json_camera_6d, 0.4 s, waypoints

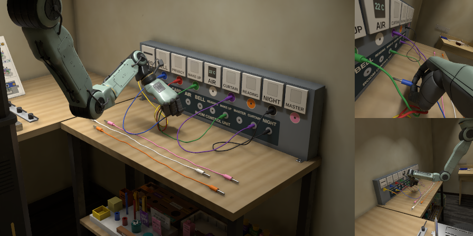R -12 -10 1936, 26 79 55, 61 31 -73, 0, tips 22 45 129, 26 63 130, 8 54 76, -13 52 67. Camera 1620, 0 -92 -39
{"arm": {"position": [-0.012, -0.010, 1.936], "rotation": [0.748, -0.527, 0.404, 0.610, 0.306, -0.731], "gripper": 0.000, "thumb": [0.022, 0.045, 0.129], "index": [0.026, 0.063, 0.130], "middle": [0.008, 0.054, 0.076], "ring": [-0.013, 0.052, 0.067]}}

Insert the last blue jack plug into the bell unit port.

{"arm": {"position": [0.030, -0.017, 1.977], "rotation": [0.752, -0.526, 0.397, 0.603, 0.308, -0.736], "gripper": 0.001, "thumb": [0.023, 0.055, 0.123], "index": [0.027, 0.055, 0.125], "middle": [0.009, 0.053, 0.076], "ring": [-0.013, 0.052, 0.067]}}
